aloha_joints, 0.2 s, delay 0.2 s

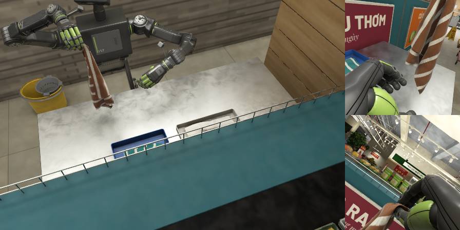R joints 143 49 -90 109 -110 64 -120, 479 -142 1389, 70 17 -69, 68 14 72, 0, tips 18 47 121, 21 61 125, 5 58 125, -13 54 122, -28 56 110. L joints 70 51 -53 96 -55 66 -170, 453 107 1091, -45 -63 -64, -74 66 -13, 47, tips 15 -16 124, 21 -78 126, 4 -78 125, -12 -78 122, -28 -80 109. Torso joints 383. Base. Camera 1592 -105 2164, -61 20 -77, 34 94 -2
[1.229, 0.898, -0.918, 1.672, -0.961, 1.145, -2.961, 0.48, 0.015, -0.016, 0.124, 0.021, -0.078, 0.126, 0.004, -0.078, 0.125, -0.012, -0.078, 0.122, -0.028, -0.080, 0.109, 2.500, 0.863, -1.577, 1.903, -1.918, 1.113, -2.092, 0.00, 0.018, 0.047, 0.121, 0.021, 0.061, 0.125, 0.005, 0.058, 0.125, -0.013, 0.054, 0.122, -0.028, 0.056, 0.110, 0.383, 0.000, 0.000, 0.000]

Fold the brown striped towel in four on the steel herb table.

[1.234, 0.951, -0.937, 1.788, -1.040, 1.021, -2.795, 0.49, 0.015, -0.016, 0.124, 0.021, -0.078, 0.126, 0.004, -0.078, 0.125, -0.012, -0.079, 0.122, -0.028, -0.080, 0.109, 2.533, 0.759, -1.599, 1.834, -1.891, 1.278, -1.975, 0.00, 0.019, 0.066, 0.110, 0.021, 0.045, 0.119, 0.004, 0.050, 0.122, -0.013, 0.054, 0.122, -0.028, 0.056, 0.110, 0.383, 0.000, 0.000, 0.000]
